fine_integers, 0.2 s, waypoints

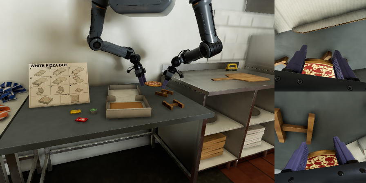R 335 -91 98, 0 37 -93, -100 0 0, 60. L 335 73 98, 0 -38 -93, 100 -1 0, 60. Base. Camera -934 -282 461, 90 29 -31, 31 -95 2
33453,-9094,9778,-20105,20144,3880,5957,33524,7336,9780,20164,20055,-3953,6004,0,0,0

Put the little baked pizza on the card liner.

33393,-9051,9787,-20102,20136,3895,5951,33470,7349,9788,20161,20058,-3967,6000,-290,-122,102
